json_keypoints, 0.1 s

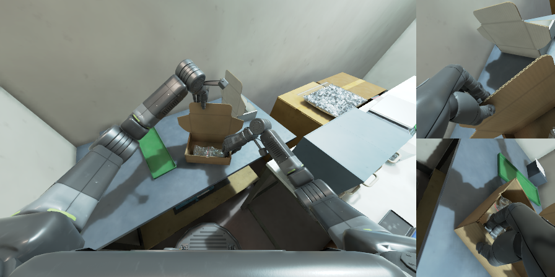R 477 -116 58, 18 1 -98, -18 98 -3, 4, tips 17 39 123, 21 60 124, 5 55 125, -12 52 121, -28 56 110. L 598 18 272, 5 0 -100, -98 18 -5, 0, tips 15 -38 125, 21 -51 126, 4 -52 125, -12 -50 122, -27 -52 109. Base. Head 0 50. Camera 70 -1 663, 64 0 -77, 0 -100 0
{"right": {"points": [455.8, -116.7, 175.7, 479.5, -127.6, 58.0, 475.3, -104.4, 57.4], "thumb": [16.8, 38.9, 123.3], "index": [21.2, 59.7, 124.5], "middle": [5.1, 55.3, 125.1], "ring": [-12.5, 52.1, 120.8], "little": [-27.8, 55.9, 109.6]}, "left": {"points": [591.8, 18.7, 391.6, 588.0, 20.2, 271.2, 607.6, 16.5, 272.2], "thumb": [15.3, -37.6, 124.9], "index": [20.6, -51.3, 125.8], "middle": [4.0, -52.1, 124.8], "ring": [-12.3, -49.7, 122.0], "little": [-27.4, -51.8, 109.2]}, "base": [0.0, 0.0, 0.000], "head": [0.000, 0.872]}

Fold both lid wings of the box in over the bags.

{"right": {"points": [455.7, -116.6, 175.9, 479.1, -125.9, 58.2, 475.5, -106.2, 57.6], "thumb": [15.8, 60.9, 113.3], "index": [20.2, 48.8, 120.1], "middle": [5.1, 44.3, 119.3], "ring": [-12.2, 50.5, 120.0], "little": [-27.8, 56.0, 109.6]}, "left": {"points": [586.7, 19.4, 390.4, 587.5, 20.4, 270.0, 607.0, 16.7, 271.8], "thumb": [18.3, -66.8, 110.4], "index": [19.8, -37.5, 118.9], "middle": [4.0, -47.5, 121.2], "ring": [-11.8, -46.8, 121.0], "little": [-27.1, -50.3, 109.1]}, "base": [0.1, 0.1, 0.000]}
